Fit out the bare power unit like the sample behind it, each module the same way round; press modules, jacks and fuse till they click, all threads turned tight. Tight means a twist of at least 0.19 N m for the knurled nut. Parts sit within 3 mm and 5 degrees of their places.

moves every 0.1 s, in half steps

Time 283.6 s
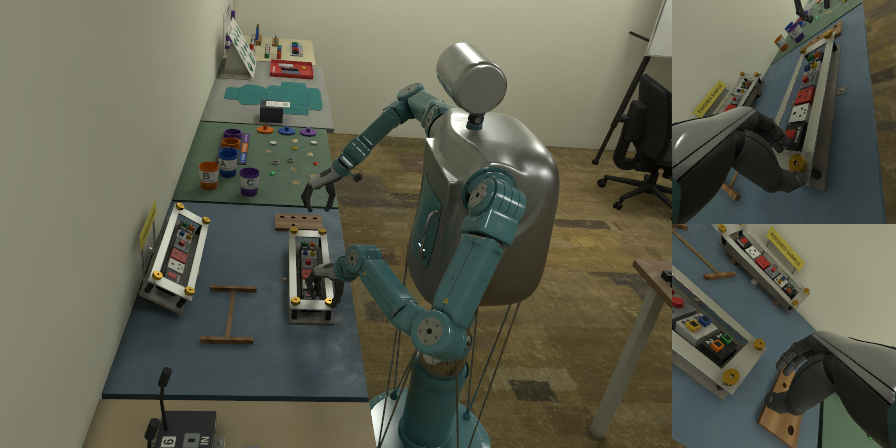C529 R506727675500600500400500493038t515520624i524573626m507573626e577649725 L512739571495600504575506434045t515487625i521427625m504427625e570699490

L451498536t500495500e459502535
L468498556t502489500e464512547
L514498555502500500500t506489500
L550500532t503496500
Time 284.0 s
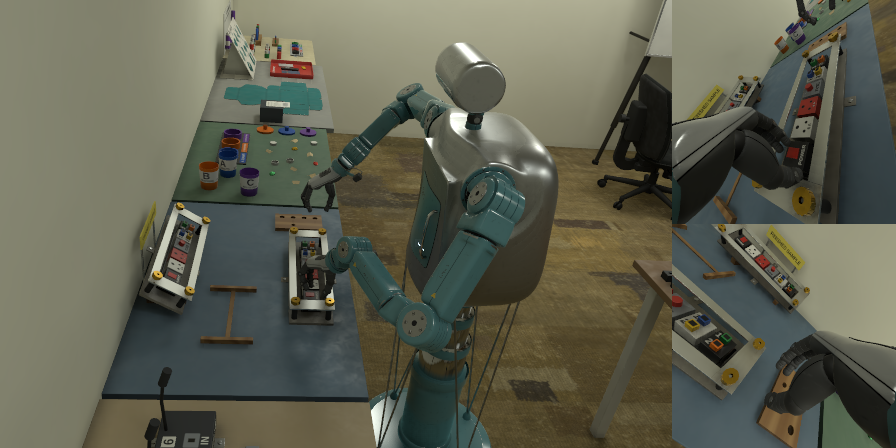C529 R506727675500600500400500493038t515520624i524573626m507573626e577649725 L510739580495600504575507434035t515477625i521427625m504427625e564701498

L550500496t500501500
L531500464
L506500450
L490502451
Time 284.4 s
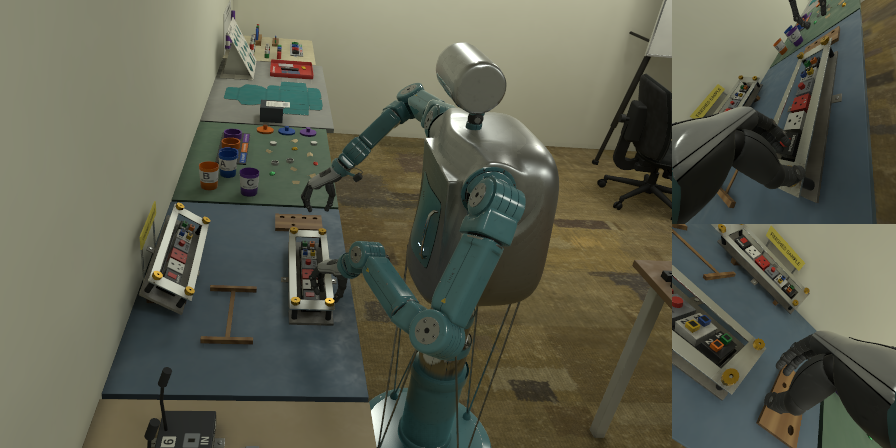C529 R506727675500600500400500493038t515520624i524573626m507573626e577649725 L515739574495600505575507434036t521478625i521427625m504427625e570700492

L468500471
L451500490t491501500
L448498500t491494499
L458496497t492486498
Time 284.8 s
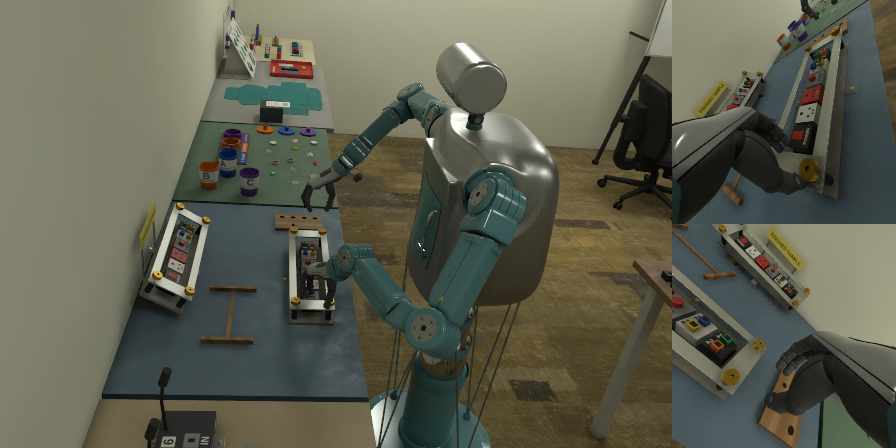C529 R506727675500600500400500493038t515520624i524573626m507573626e577649725 L507739571495600504575507434042t513484625i521427625m504427625e567698491

L497500486t498488498
L532500472t501497500
L551504488494500494500t503501501
L551508512491500489500
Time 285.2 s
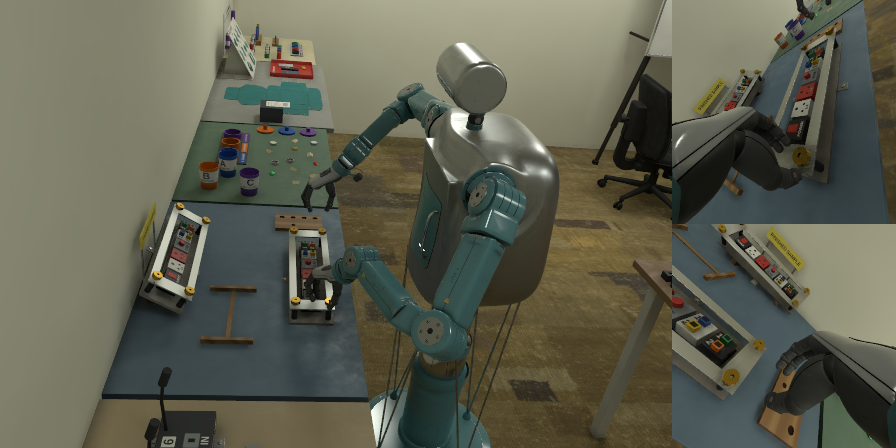C529 R506727675500600500400500493038t515520624i524573626m507573626e577649725 L514740568497600502575503434037t514479624i521427625m504427625e570697488

L531506516493500491500
L512502507
hold
hold
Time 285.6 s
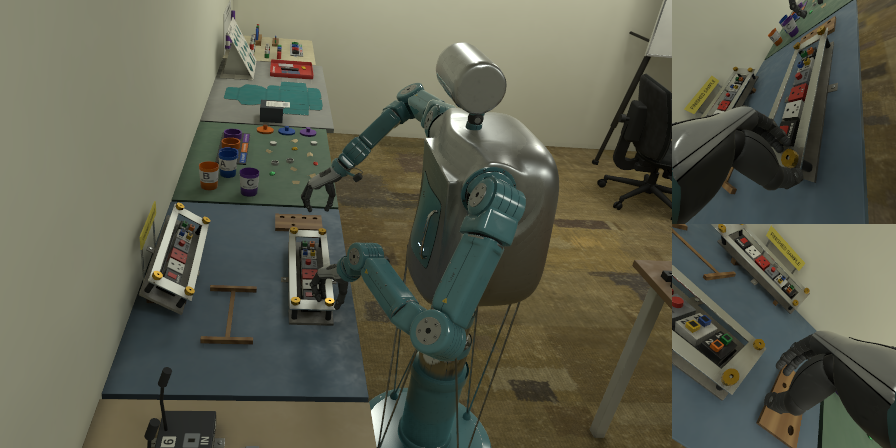C529 R506727675500600500400500493038t515520624i524573626m507573626e577649725 L517740569500600500575500434037t515479625i521427625m504427625e570699490

hold
L500498500t500494500i500504501m500505500
hold
Lt500494500m500505500
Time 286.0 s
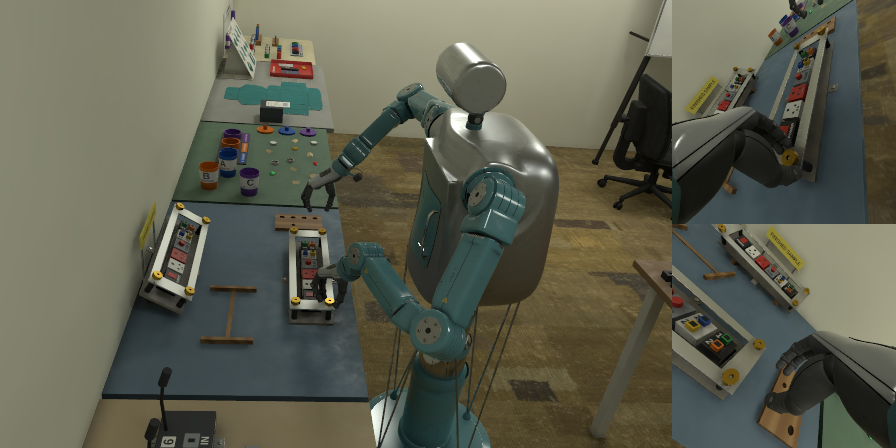C529 R506727675500600500400500493038t515520624i524573626m507573626e577649725 L517740569500600500575500434029t515474625i521430626m504431625e570699490

L500502500t500495500i500506500m500506500
Lt500495500i500507500m500505500
Lt500500499i500507500m500506500
Li500507500m500506500
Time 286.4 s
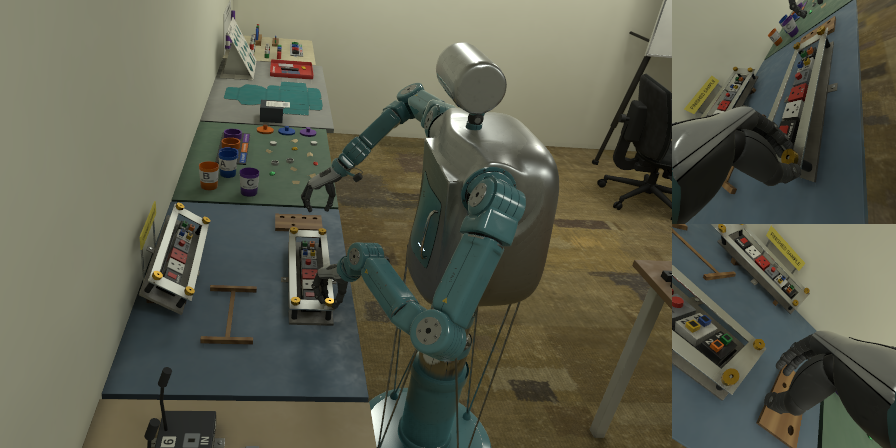C529 R506727675500600500400500493038t515520624i524573626m507573626e577649725 L517740569500600500575500434021t515473625i522436626m504437626e570699490

Li500502499m500506499
Lm500503500
Lt501488497i499509497m501503498
Lt502477494i499516495m501505497
L500500500500502500500t502478494i499516495m501506497
L500500500500514500500i499516494
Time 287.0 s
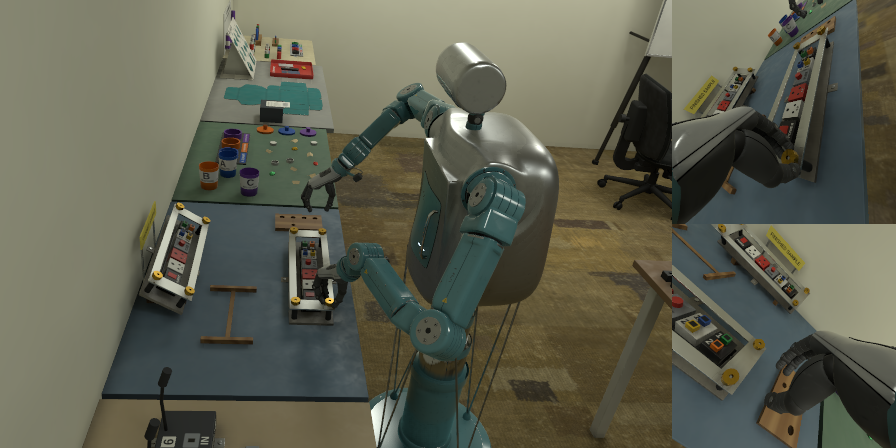C529 R506727675500600500400500493038t515520624i524573626m507573626e577649725 L517740569500600500575500434017t515472624i522439626m504440625e570699490

L500500500500526500500t502476492i498518493m500507497
L500500500500532500500t502473490i498520492m500508496
L500500500500534500500t503471489i498522491m500508496
L500500500500534500500t502471489
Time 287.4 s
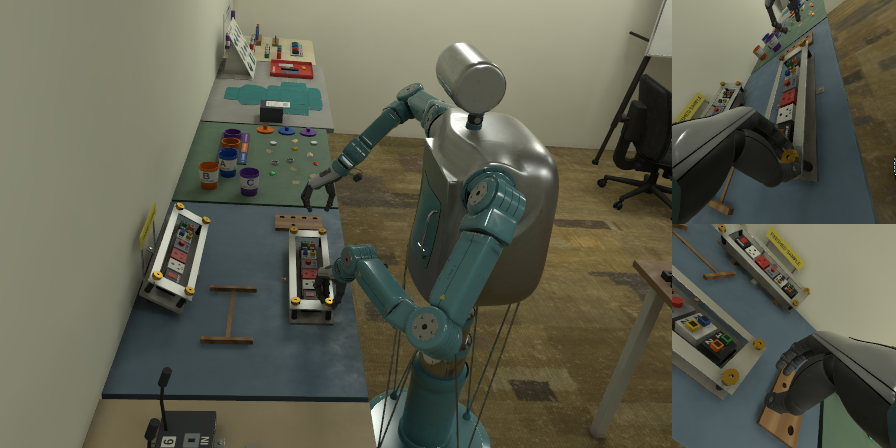C529 R506727675500600500400500493038t515520624i524573626m507573626e577649725 L517740569500600500560500420016t516471624i521439626m504441624e566695487

L500498500500532500500m501507497
L500498500500532500500
L500500500500534500500
L500500500500534500500
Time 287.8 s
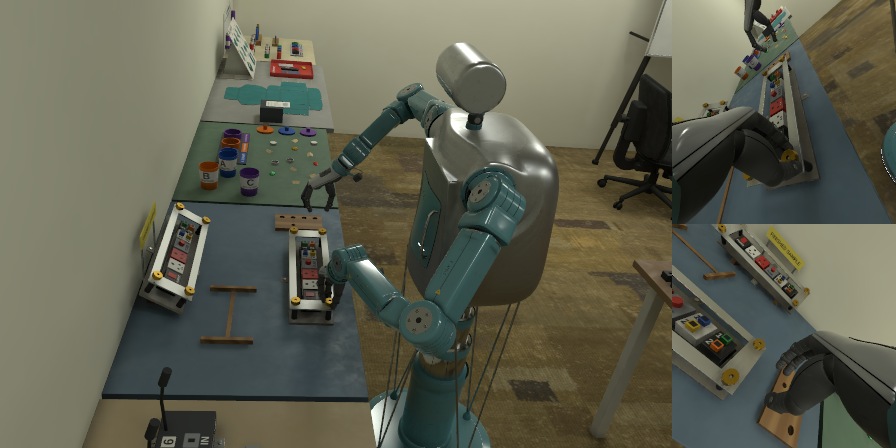C529 R506727675500600500400500493038t515520624i524573626m507573626e577649725 L517740570500600500539500408016t519471624i520439626m504441624e562691485

L500500500500534500500t497472489
L500500500500534500500
L500500500500532500500t494473489
L500500500500520500500e482488503
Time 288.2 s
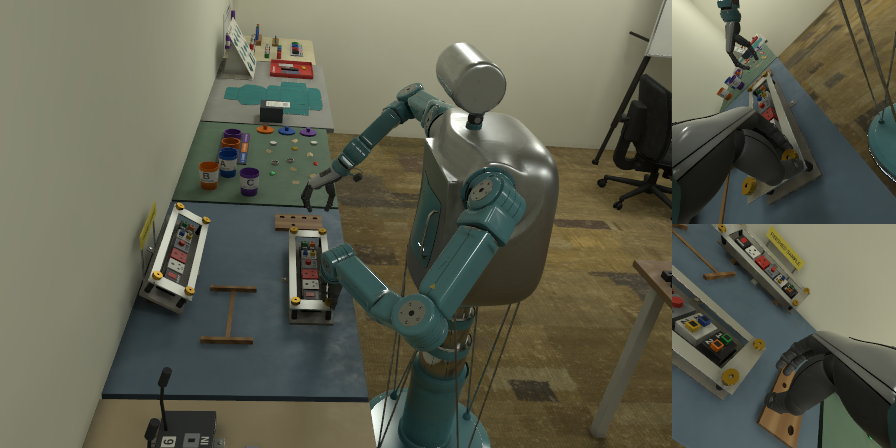C529 R506727675500600500400500493038t515520624i524573626m507573626e577649725 L517740570500600500517500401015t522470624i520438626m504442624e558688486

Lt491473489
hold
hold
Lt489473489
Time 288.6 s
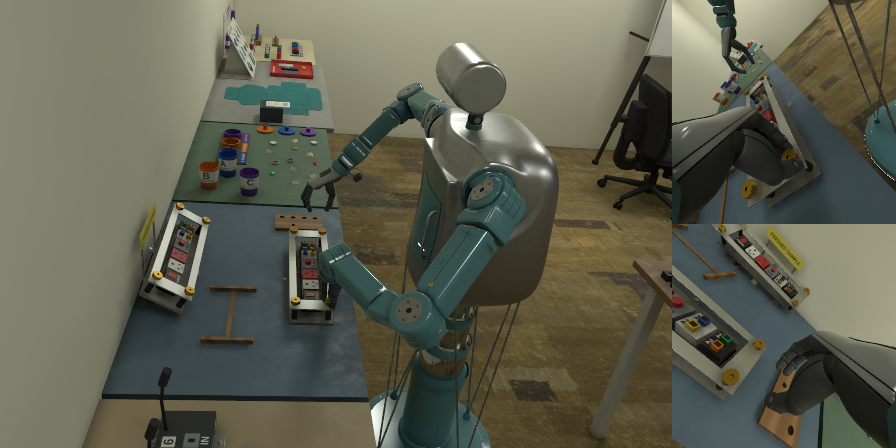C529 R506727675500600500400500493038t515520624i524573626m507573626e577649725 L517740570499600500514500401015t522470624i520438626m504442624e557687486

hold
hold
L500500500500512500500t488473489
L500500500500522500500
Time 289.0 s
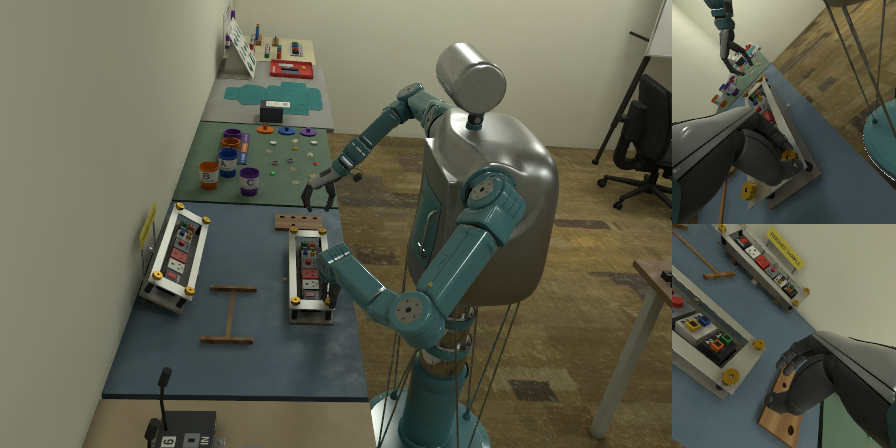C529 R506727675500600500400500493038t515520624i524573626m507573626e577649725 L517740569500600500509500400015t521470624i520438626m504441624e556687486

L500500500500528500500
L500500500500526500500t487473489
L500500500500518500500
hold
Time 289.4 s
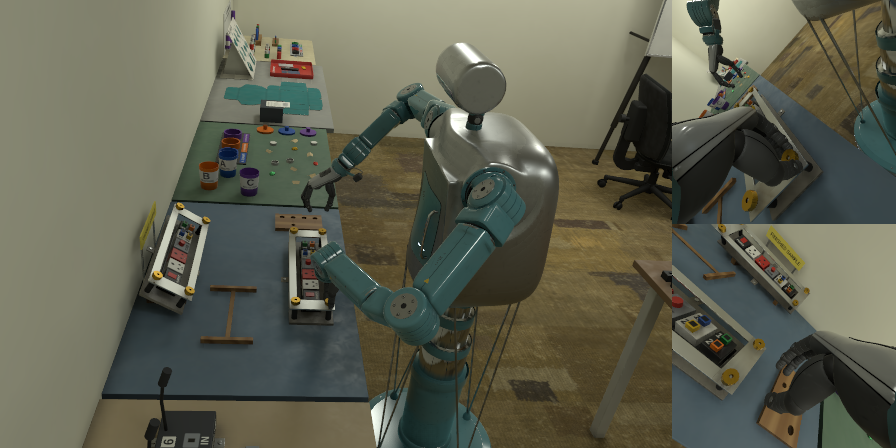C529 R506727675500600500400500493038t515520624i524573626m507573626e577649725 L517740569500600501496501400016t519471624i520438626m504441624e554686487

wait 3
L500498500t493486495i501512496m500503498
Lt501500500i500501500m500501500
Lt500501500i500499500m500499500
L500498500t499501500i499499500m500498500
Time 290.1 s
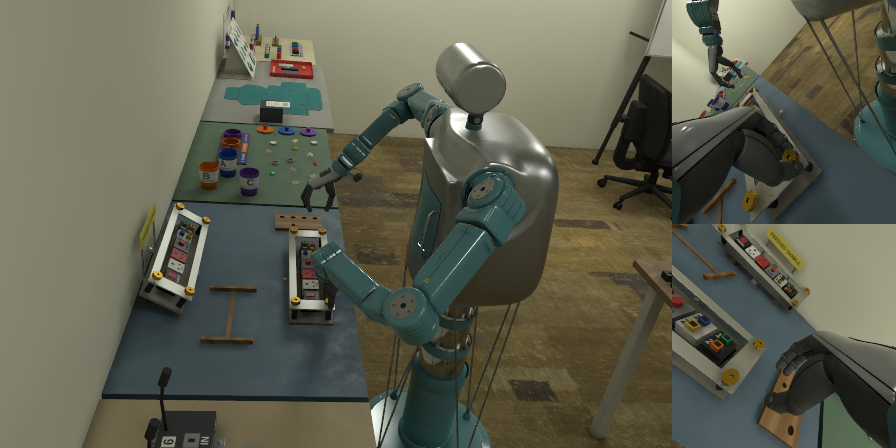C529 R506727675500600500400500493038t515520624i524573626m507573626e577649725 L517740570499600501495501400019t521473624i520437626m503441625e553686487

L500496500t498501500i499498500m500497500
L500494500t499502500i500498500m500497500
L500488500t498508500i500491499m500489500
L500480500t496510499i501491499
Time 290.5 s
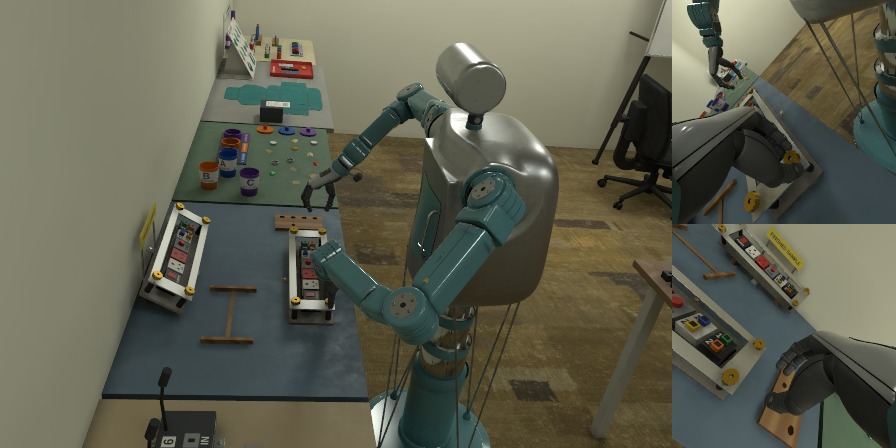C529 R506727675500600500400500493038t515520624i524573626m507573626e577649725 L517739570500600501495501400026t519476624i520433626m503435625e553685487

L500472500t496505500
L500468496498498500500t497500500i501498500
L500472474498484500500
L500480448500468500500
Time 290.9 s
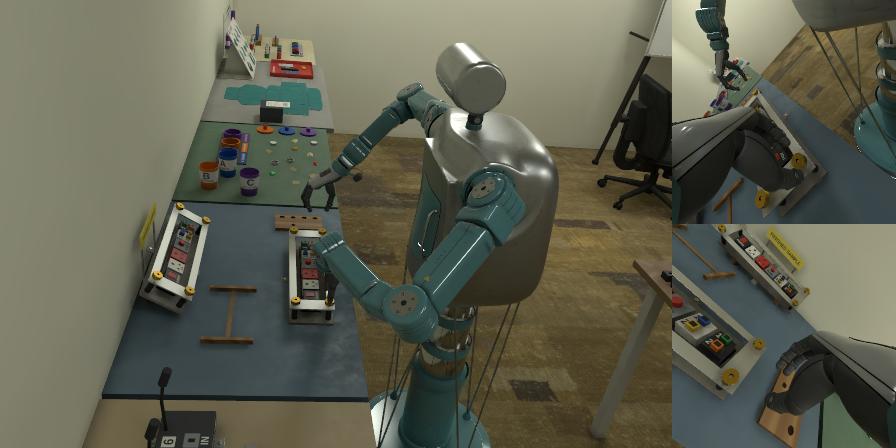C529 R506727675500600500400500493038t515520624i524573626m507573626e577649725 L517733568499600500499500400038t515480624i521427625m503428625e553683484

L502488420502448500500m501499500
L504490400500434500500
L504490390500426498500
L503488388500426500500
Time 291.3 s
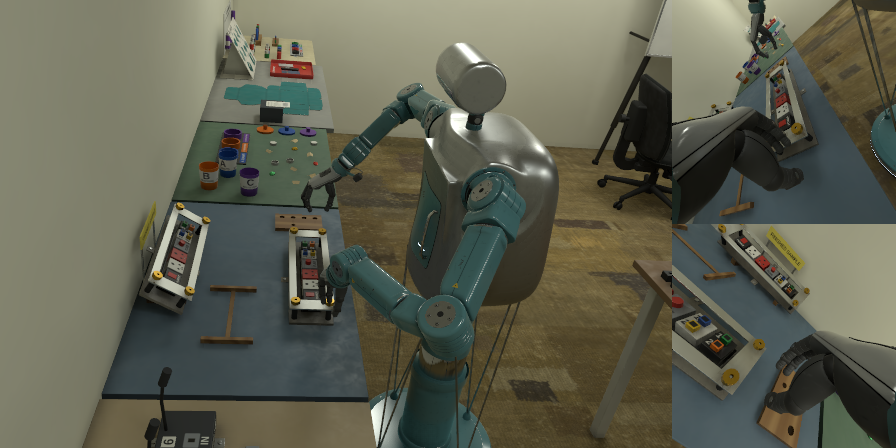C529 R506727675500600500400500493038t515520624i524573626m507573626e577649725 L517730548500600500542500409037t515479624i521427625m504427625e569676469

L503488388500426500500
L502490390500426500500
L502490390500424500500
L502490390500424500500
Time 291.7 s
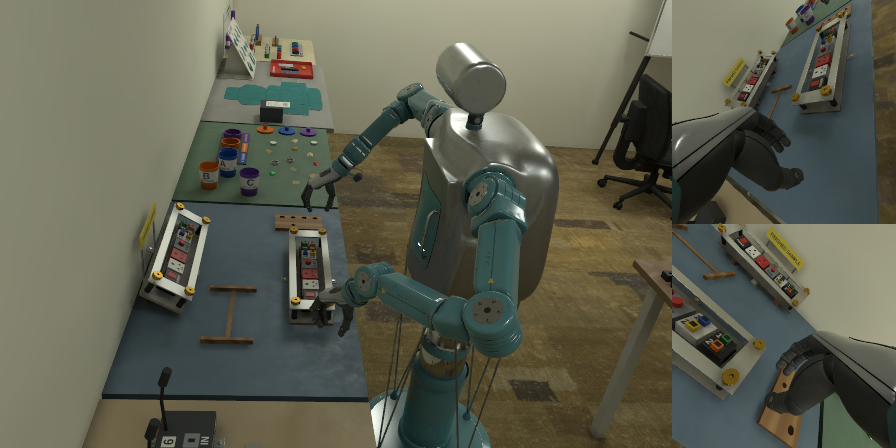C529 R506727675500600500400500493038t515520624i524573626m507573626e577649725 L517728525500600500583500444037t515479624i521427625m504427625e586664459

L502490390500426500500
L502490396500430500500
L503492408500438500500
L502496426500448500500
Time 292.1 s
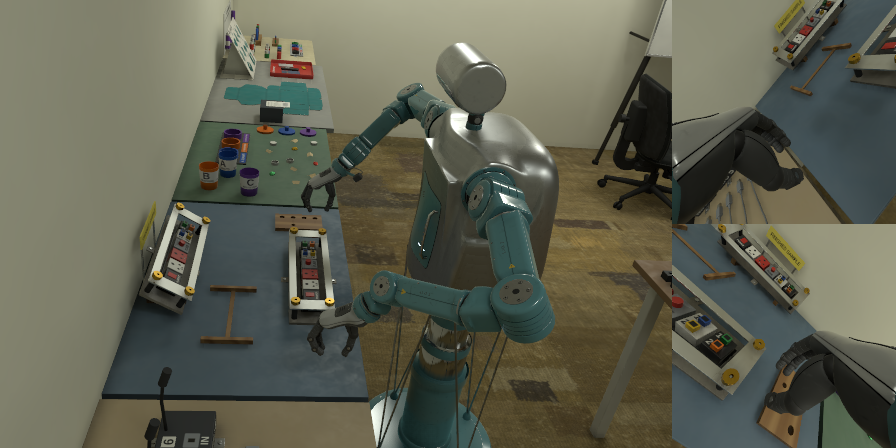C529 R506727675500600500400500493038t515520624i524573626m507573626e577649725 L518726503500600500600500490037t515479624i521427625m504427625e594652455

L502506448500466500500
L500512468500484500500
L501510486500494498500
L500504496
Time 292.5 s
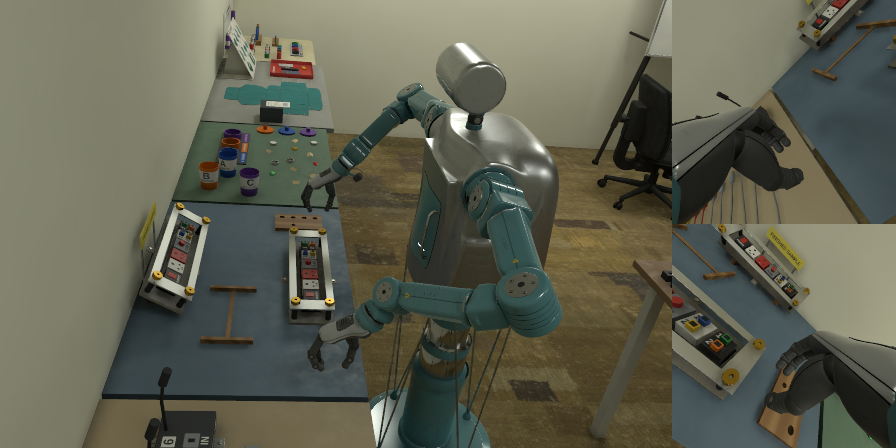C529 R506727675500600500400500493038t515520624i524573626m507573626e577649725 L518727495500600500600500506037t515479624i521427625m504427625e595649455

L500502500500500500500
hold
hold
hold
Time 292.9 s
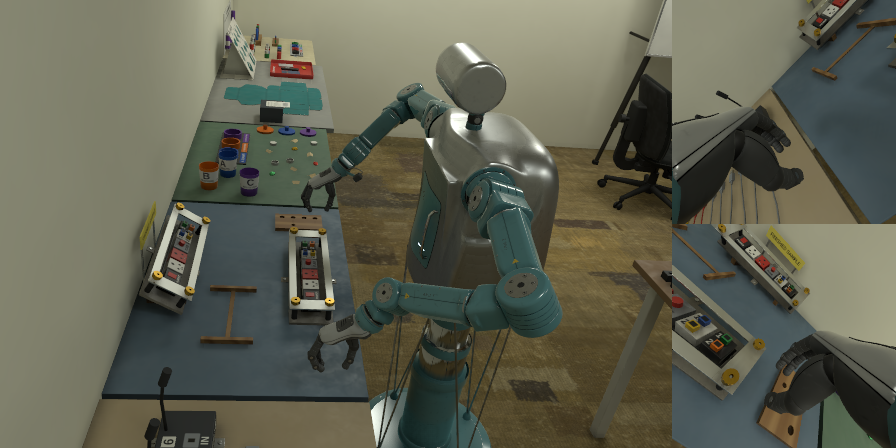C529 R506727675500600500400500493038t515520624i524573626m507573626e577649725 L518727495500600500600500506037t515479624i521427625m504427625e595649455

hold
hold
hold
hold
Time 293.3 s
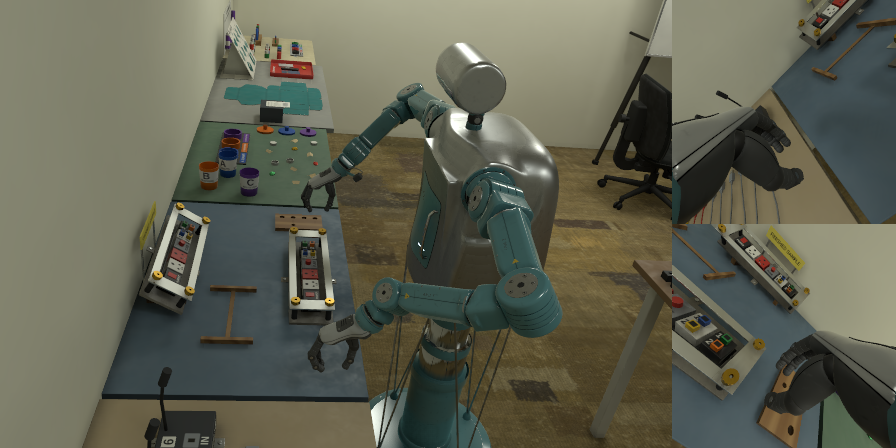C529 R506727675500600500400500493038t515520624i524573626m507573626e577649725 L518727495500600500600500506037t515479624i521427625m504427625e595649455

hold
hold
hold
hold
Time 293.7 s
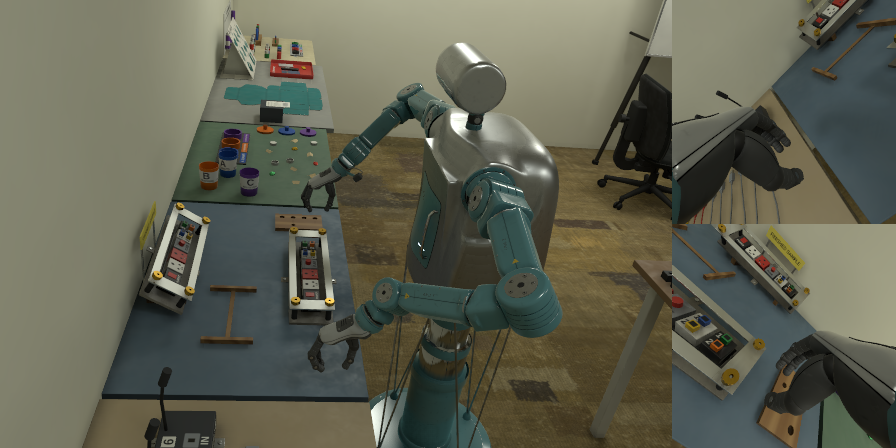C529 R506727675500600500400500493038t515520624i524573626m507573626e577649725 L518727495500600500600500506037t515479624i521427625m504427625e595649455

done
